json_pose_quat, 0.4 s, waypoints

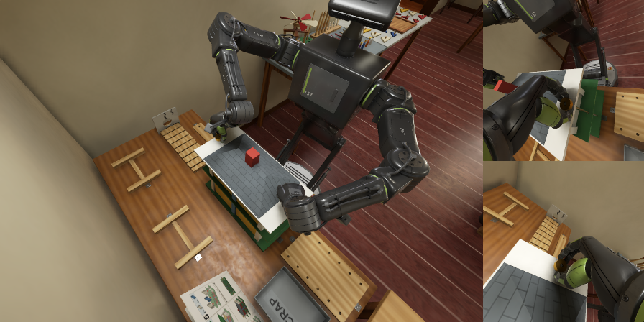R 472 -185 300, 1 0 -100, -17 -99 0, 26, tips 16 27 125, 24 69 126, 6 66 125, -10 43 56, -22 42 51. L 512 187 299, 1 0 -100, 82 57 1, 26, tips 16 -27 124, 25 -69 125, 7 -69 126, -10 -43 56, -22 -42 51. Base. Camera 833 249 939, -43 -38 -82, -69 72 4
{"right": {"position": [0.472, -0.185, 0.300], "rotation": [0.000, 0.996, -0.084, 0.005], "gripper": 0.026, "thumb": [0.016, 0.027, 0.125], "index": [0.024, 0.069, 0.126], "middle": [0.006, 0.066, 0.125], "ring": [-0.010, 0.043, 0.056], "little": [-0.022, 0.042, 0.051]}, "left": {"position": [0.512, 0.187, 0.299], "rotation": [0.002, 0.462, 0.887, 0.003], "gripper": 0.026, "thumb": [0.016, -0.027, 0.124], "index": [0.025, -0.069, 0.125], "middle": [0.007, -0.069, 0.126], "ring": [-0.010, -0.043, 0.056], "little": [-0.022, -0.042, 0.051]}, "base": [0.000, 0.000, 0.000]}

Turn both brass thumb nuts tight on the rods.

{"right": {"position": [0.471, -0.185, 0.299], "rotation": [0.002, 0.954, 0.299, 0.005], "gripper": 0.036, "thumb": [0.015, 0.022, 0.125], "index": [0.023, 0.074, 0.125], "middle": [0.006, 0.072, 0.125], "ring": [-0.010, 0.041, 0.064], "little": [-0.021, 0.040, 0.057]}, "left": {"position": [0.512, 0.189, 0.300], "rotation": [0.000, 0.077, 0.997, 0.005], "gripper": 0.033, "thumb": [0.016, -0.024, 0.124], "index": [0.025, -0.070, 0.125], "middle": [0.007, -0.072, 0.126], "ring": [-0.011, -0.043, 0.056], "little": [-0.021, -0.041, 0.052]}}
